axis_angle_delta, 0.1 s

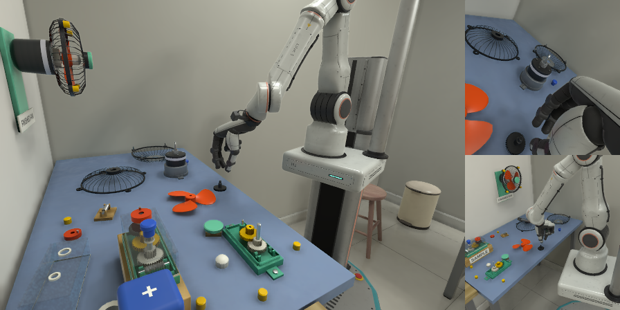R 402 -209 890, 3 -7 -100, -5 -100 6, 17, tips 21 47 177, 34 86 178, 9 85 178, -14 58 94, -30 55 85. Base. Camera 975 368 1176, -70 -66 -29, -69 72 4

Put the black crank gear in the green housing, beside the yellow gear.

position: 0.7 0.1 -2.6; gripper: 1.7; thumb: 0.0 0.0 0.0; index: 0.0 0.1 0.0; ring: 0.0 0.0 -0.1; little: 0.0 0.0 0.0
base: 0.0 0.0 0.0
